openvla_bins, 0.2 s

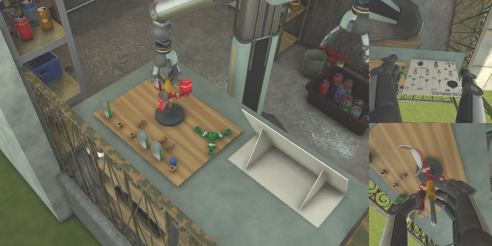R -70 -177 1513, 5 66 75, 93 -31 21, 20, tips 0 -19 145, 23 15 146, 0 19 147, -23 13 146. L 550 -249 1275, 0 67 75, 70 53 -48, 126, tips 0 76 145, 23 -74 147, 0 -74 147, -23 -74 147. Camera 1232, 0 -67 -75

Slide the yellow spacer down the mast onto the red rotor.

127 126 126 128 128 128 43 128 128 128 128 130 128 128 128 128 128 129 128 128 128 128 128 128 128 255 128 128 128 128 128 128 128 128 128 128 128 128
